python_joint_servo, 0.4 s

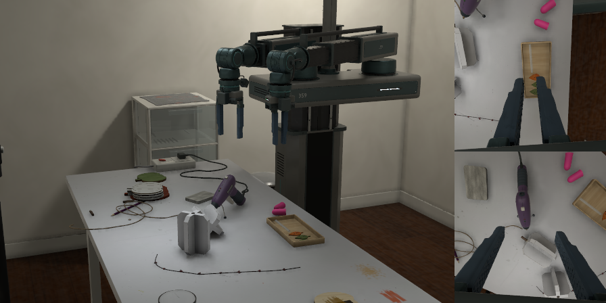R joints 59 9 7 0 -90 3, 266 -527 1013, 0 0 -100, 88 47 0, 70. L joints -58 177 124 0 -90 59, 421 -426 1013, -1 0 -100, -1 100 0, 17. Torso joints 763. Camera 2071 -1219 1446, -91 34 -25, 35 93 -1
right.servo_j([1.028, 0.009, 0.007, 0.004, -1.572, 0.058])
right.gripper.move(0.070)
left.servo_j([-1.013, 0.177, 0.124, 0.004, -1.573, 1.022])
left.gripper.move(0.017)
torso.move(0.763)

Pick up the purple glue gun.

right.servo_j([1.068, 0.010, 0.007, 0.004, -1.566, -0.123])
